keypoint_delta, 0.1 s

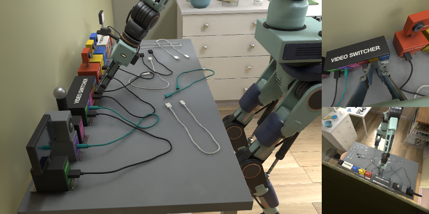R -209 462 911, -56 83 -3, -4 1 100, 18. Base. Camera 1313, -1 51 86, 100 2 0

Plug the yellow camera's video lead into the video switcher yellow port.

R501497500499498485497498515
